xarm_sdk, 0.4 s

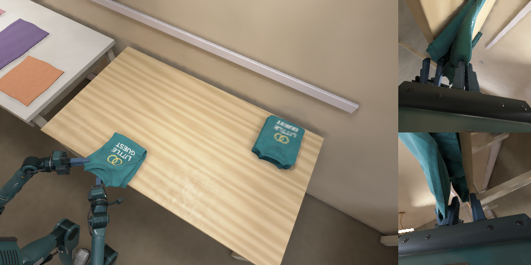R 478 -14 806, 71 68 -19, -25 -2 -97, 23. L 501 44 876, 62 -75 -24, 38 1 93, 4. Base. Camera 414 -539 1844, 42 19 -89, 47 -88 3
right.set_servo_cartesian([478.4, -14.1, 806.3, -101.4, 9.2, -48.0])
right.set_gripper_position(178)
left.set_servo_cartesian([500.8, 44.3, 876.4, 104.8, 16.6, 44.1])
left.set_gripper_position(29)
base.move(0.0, 0.0, 0.0)

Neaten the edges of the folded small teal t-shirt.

right.set_servo_cartesian([462.9, -19.8, 794.7, -101.4, 9.2, -48.0])
left.set_servo_cartesian([500.7, 44.2, 876.5, 104.8, 16.6, 44.1])
left.set_gripper_position(11)
